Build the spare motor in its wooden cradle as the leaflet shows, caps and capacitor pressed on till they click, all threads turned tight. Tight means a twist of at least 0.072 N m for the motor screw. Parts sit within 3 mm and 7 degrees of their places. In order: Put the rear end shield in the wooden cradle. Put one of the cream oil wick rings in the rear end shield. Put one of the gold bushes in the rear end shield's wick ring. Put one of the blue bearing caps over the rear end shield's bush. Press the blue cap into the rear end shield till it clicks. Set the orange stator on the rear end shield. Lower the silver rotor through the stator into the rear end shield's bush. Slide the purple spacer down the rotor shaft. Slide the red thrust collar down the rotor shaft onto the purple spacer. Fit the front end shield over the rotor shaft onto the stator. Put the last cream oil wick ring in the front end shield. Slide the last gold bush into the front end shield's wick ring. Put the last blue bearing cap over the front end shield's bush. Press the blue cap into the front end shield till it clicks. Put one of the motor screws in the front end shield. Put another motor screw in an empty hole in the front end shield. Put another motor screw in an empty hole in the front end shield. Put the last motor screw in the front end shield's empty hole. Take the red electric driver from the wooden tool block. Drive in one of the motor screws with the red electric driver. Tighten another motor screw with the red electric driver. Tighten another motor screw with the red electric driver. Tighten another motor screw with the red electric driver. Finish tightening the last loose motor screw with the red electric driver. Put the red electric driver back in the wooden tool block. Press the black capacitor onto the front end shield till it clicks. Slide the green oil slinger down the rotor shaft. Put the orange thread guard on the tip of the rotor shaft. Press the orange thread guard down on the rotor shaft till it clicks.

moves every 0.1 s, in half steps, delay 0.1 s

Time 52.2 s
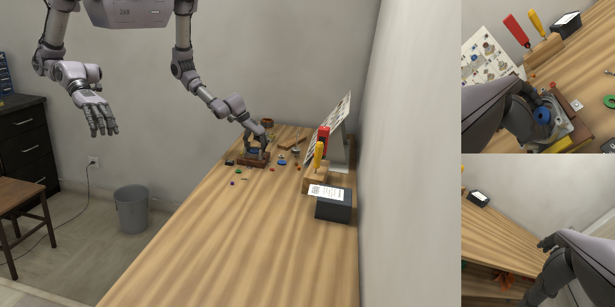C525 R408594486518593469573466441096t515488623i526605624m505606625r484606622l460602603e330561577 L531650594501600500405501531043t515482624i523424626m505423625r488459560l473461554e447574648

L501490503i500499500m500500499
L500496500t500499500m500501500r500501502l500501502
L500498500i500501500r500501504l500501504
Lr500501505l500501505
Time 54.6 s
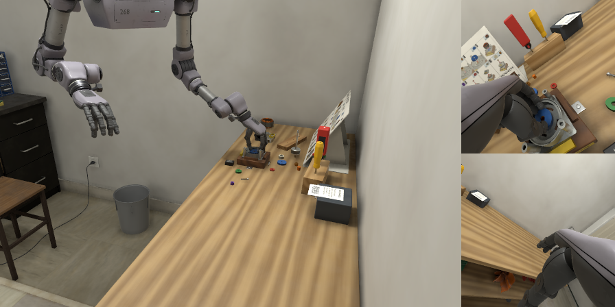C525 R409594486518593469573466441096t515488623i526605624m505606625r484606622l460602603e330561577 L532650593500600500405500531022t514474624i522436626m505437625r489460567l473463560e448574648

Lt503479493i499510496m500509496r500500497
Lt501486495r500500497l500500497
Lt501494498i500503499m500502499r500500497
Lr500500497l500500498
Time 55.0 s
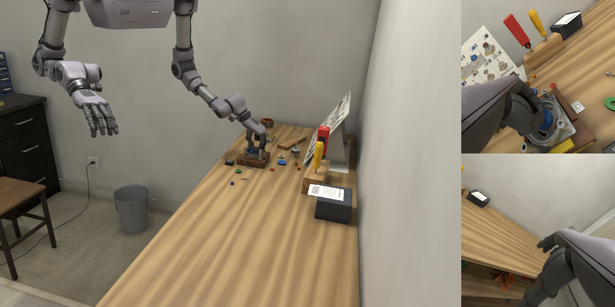C525 R408594486518593469573466441096t515488623i526605624m505606625r484606622l460602603e330561577 L532650593500600500405500531000t516454619i521444622m505445621r489460563l473463557e448574648

L498496499t499516506i501492503m500491505r500500504l500500504
L500488500m500491504
L500480500t499514504
L500476500
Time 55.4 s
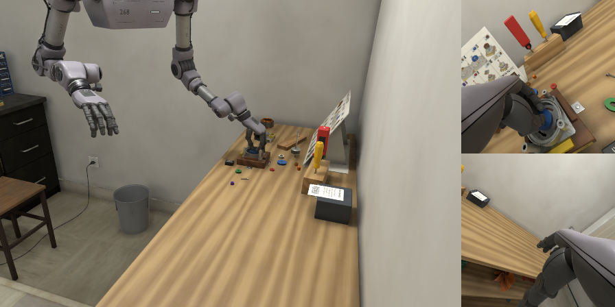C525 R408594486518593469573466441096t515488623i526605624m505606625r484606622l460602603e330561577 L532649593500600500405500531011t516465624i522438625m505439625r489460565l473463559e448574648

L500480500m500499500
L500488500
hold
hold
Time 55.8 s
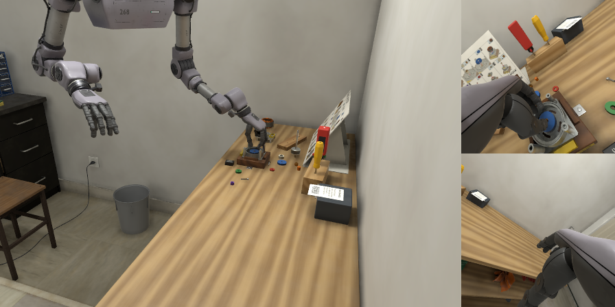C525 R408594486518593469573466441096t515488623i526605624m505606625r484606622l460602603e330561577 L532645593500600500405500531019t515470624i522436625m505436625r489460566l473463560e447574649

L499480502500496500500t500501500i500499500m500499500
L501460509500492500500t500505500i500496500m500495500
L509454535500484500500t500508500i501492500m500492500
L515464565500476500500t500511500i501490500m500490500
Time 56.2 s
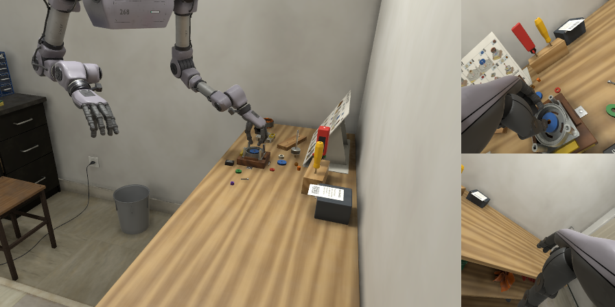C525 R408594486518593469573466441096t515488623i526605624m505606625r484606622l460602603e330561577 L532640595500600499404501527024t515473624i522433625m505433625r489460566l473463560e447573653

L520478592500470500500t500511500i501489500m500489500
L521490607500466500500t500511500i501489500m500489500
L522498610500466500500t500511500i501489500m500489500
L524498611500466500500t500512500i501489500m500489500
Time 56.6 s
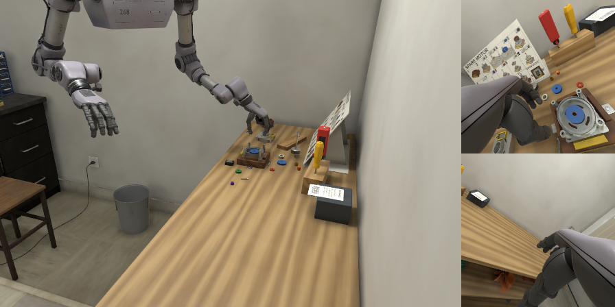C525 R408594486518593470573466441096t515488623i526605624m505606625r484606622l460602603e330561577 L536636614500600499400500506051t515486624i524420626m505420625r489460566l473463560e452565670

L524498611500466500500t500512500i501489500m500489500
L523498612502464501500t500512500i501490500m500489500
L522498610502466501500t500510500i501491500m500491500
L524496611500466500500t500506500
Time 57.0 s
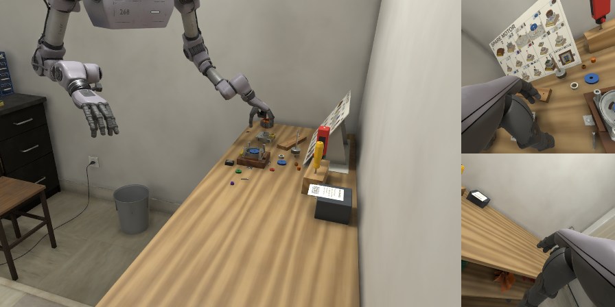C525 R408594486518593470573466441096t515488623i526605624m505606625r484606622l460602603e330561577 L540635633500600499401500485077t515499624i525407626m505407625r489460566l473463560e459557681

L523496612500466500500
L524498611500464500500
L524498611502464501500
L523496608502466501500
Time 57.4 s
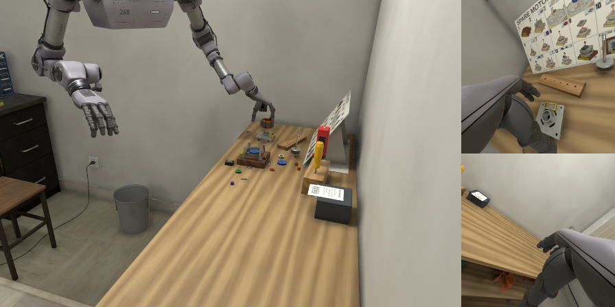C525 R408594486518593470573466441096t515488623i526605624m505606625r484606622l460602603e330561577 L545635657500600499408500461088t515505624i525402626m505402625r489460566l473463560e469543693

L522496610500466500500
L523496612500466500500
L523498612502466501500
L524498606502466501500
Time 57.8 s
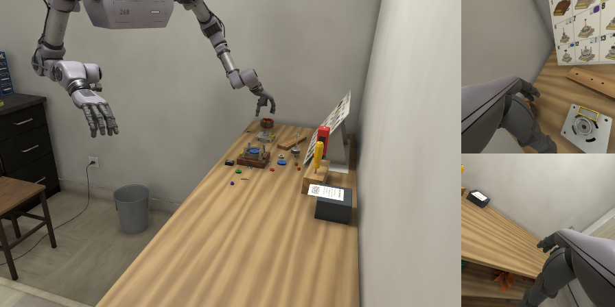C525 R408594486518593469573466441096t515488623i526605624m505606625r484606622l460602603e330561577 L550634679500600499420499440088t515505624i525402626m505402625r489460566l473463560e478531698

L520498599500468500500
L520498592500472500500
L515504576502476501500
L511514557503480499500
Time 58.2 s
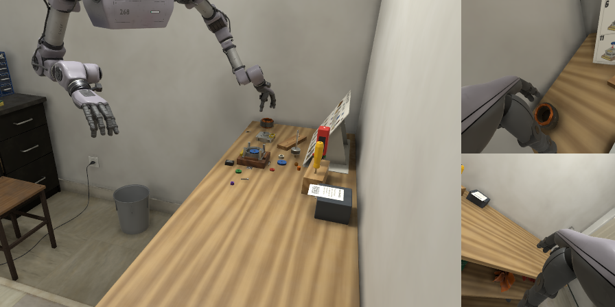C525 R408594486518593469573466441096t515488623i526605624m505606625r484606622l460602603e330561577 L554634700500600499436499423088t515505624i525402626m505402625r489460566l473463560e484526699

L506522536503486499500
L503526516500490500500
L501518503
hold
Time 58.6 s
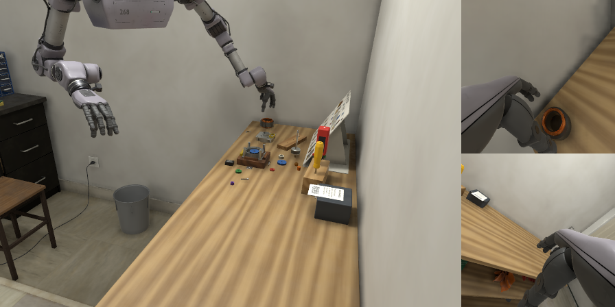C525 R408594486518593469573466441096t515488623i526605624m505606625r484606622l460602603e330561577 L556638709500600499445499416088t515505624i525402626m505402625r489460566l473463560e482533695

hold
hold
L501516503
L504532508502498501500
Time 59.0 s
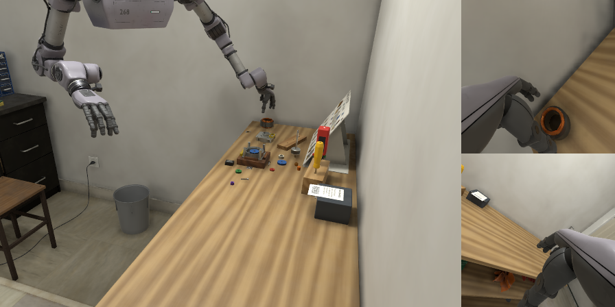C525 R408594486518593469573466441096t515488623i526605624m505606625r484606622l460602603e330561577 L556638709500600499445499416088t515505624i525402626m505402625r489460566l473463560e482535695

L504546508
L506550506
L502550505
L502546501
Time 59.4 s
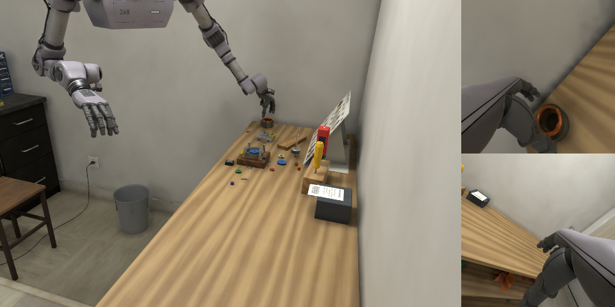C525 R408594486518593469573466441096t515488623i526605624m505606625r484606622l460602603e330561577 L557647710500600500446499416088t515505624i525402626m505402625r489460566l473463560e481545688

L500540500
L500532500
L499524502
L500518500
